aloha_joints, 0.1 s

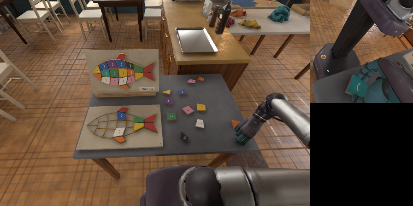R joints 92 72 69 87 -47 100 -140, 290 -319 24, 0 0 -100, -60 80 0, 35, tips 15 21 124, 24 72 125, 6 70 125, -10 40 63, -21 39 56. Torso joints 624. Base. Head -3 52. Camera 16 147 704, 62 -3 -79, -5 -100 0
[1.614, 1.265, 1.207, 1.525, -0.812, 1.739, -2.448, 0.37, 0.015, 0.021, 0.124, 0.024, 0.072, 0.125, 0.006, 0.070, 0.125, -0.010, 0.040, 0.063, -0.021, 0.039, 0.056, 0.624, 0.000, 0.000, 0.000, -0.049, 0.903]

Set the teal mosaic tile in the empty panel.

[1.617, 1.214, 1.248, 1.593, -0.770, 1.740, -2.419, 0.21, 0.016, 0.034, 0.122, 0.023, 0.064, 0.125, 0.006, 0.066, 0.123, -0.010, 0.040, 0.060, -0.020, 0.040, 0.054, 0.625, 0.000, 0.000, 0.000, -0.052, 0.902]
